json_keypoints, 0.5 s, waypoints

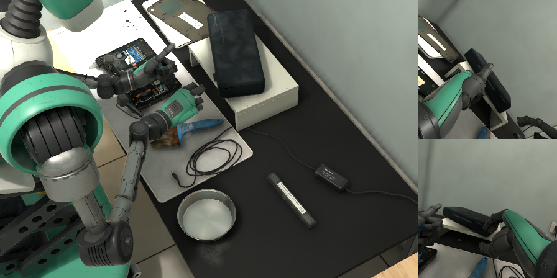R 534 52 146, 57 48 -67, 79 -7 61, 32, tips 15 23 125, 24 70 125, 6 70 125, -10 40 66, -21 39 59. L 556 161 130, 63 -78 3, -78 -63 -1, 0, tips 67 -95 80, 23 -42 60, 5 -41 60, -12 -35 48, -29 -43 57. Camera 126 -988 1412, 24 56 -79, 88 -47 -6
{"right": {"points": [465.9, -5.7, 226.3, 513.3, 54.2, 130.2, 554.2, 50.5, 162.1], "thumb": [14.6, 23.1, 124.6], "index": [23.6, 69.9, 125.2], "middle": [5.9, 70.4, 124.8], "ring": [-9.7, 40.5, 65.9], "little": [-21.4, 38.8, 59.4]}, "left": {"points": [481.2, 254.1, 126.2, 548.6, 154.4, 130.2, 564.2, 166.9, 130.5], "thumb": [66.9, -94.6, 79.6], "index": [22.5, -41.9, 59.7], "middle": [5.4, -40.9, 60.1], "ring": [-11.8, -35.0, 47.6], "little": [-28.8, -43.5, 56.5]}}

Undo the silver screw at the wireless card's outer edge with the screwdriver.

{"right": {"points": [466.1, -5.7, 225.5, 513.6, 54.1, 129.4, 554.2, 50.5, 161.0], "thumb": [15.0, 22.9, 123.9], "index": [23.5, 69.5, 125.5], "little": [-21.3, 38.9, 59.1]}, "left": {"points": [498.3, 265.1, 122.7, 522.0, 147.1, 128.5, 541.2, 152.7, 128.7], "thumb": [65.0, -95.7, 79.5], "index": [22.7, -44.5, 55.9], "middle": [5.2, -43.6, 55.7], "ring": [-11.8, -37.6, 47.5], "little": [-29.0, -44.3, 55.8]}}
